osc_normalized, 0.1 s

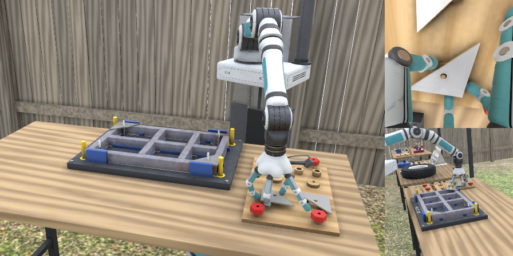R 613 394 4, -4 0 -100, 92 -39 -4, 65, tips 0 -41 142, 109 -36 132, 23 32 142, -24 33 142, -109 -35 133. Base. Camera 1562 786 597, -76 -55 -35, -59 80 2

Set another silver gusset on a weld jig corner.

[0.000, 0.002, 0.014, -0.003, -0.005, -0.007, 0.19, 0.000, 0.000, 0.000, -0.003, 0.000, 0.010, 0.000, 0.000, 0.000, 0.000, 0.000, 0.000, 0.000, 0.000, 0.000, 0.000, 0.000, 0.000]
